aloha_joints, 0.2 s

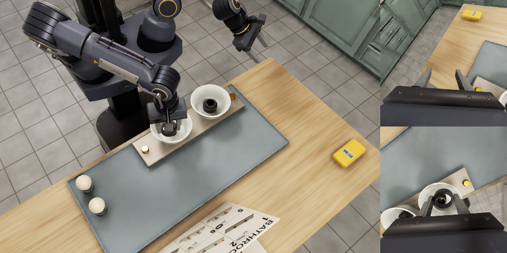R joints -8 38 17 84 -31 70 -119, 506 -93 152, 0 0 -100, -42 -91 0, 50. L joints 62 35 87 118 -94 83 -107, 466 334 199, 46 45 -76, 42 -87 -26, 60. Torso joints 530. Base. Camera 948 -348 1006, -41 31 -86, 59 80 1
[1.085, 0.604, 1.520, 2.055, -1.642, 1.448, -1.861, 0.54, -0.140, 0.662, 0.300, 1.474, -0.547, 1.223, -2.078, 0.46, 0.530, 0.000, 0.000, 0.000]

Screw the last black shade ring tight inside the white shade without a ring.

[1.285, 0.594, 1.568, 2.139, -1.857, 1.365, -1.552, 0.54, -0.110, 0.674, 0.401, 1.544, -0.607, 1.207, -2.439, 0.40, 0.530, 0.000, 0.000, 0.000]
